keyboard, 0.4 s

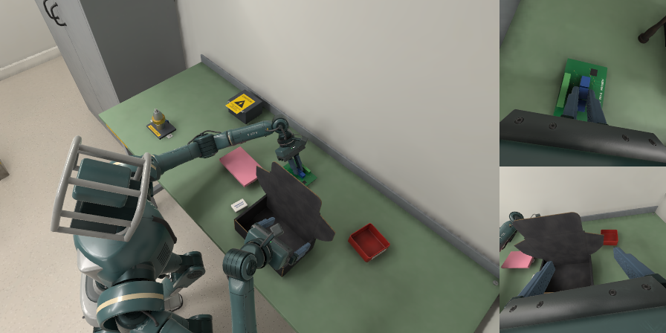R 102 852 430, 60 51 61, 74 -6 -67, 110. L 194 1112 847, 38 81 -44, -76 0 -65, 16. Base. Camera 1136, 0 79 61, 100 0 0

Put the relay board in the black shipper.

L> a12 r58 w11 e2 x6
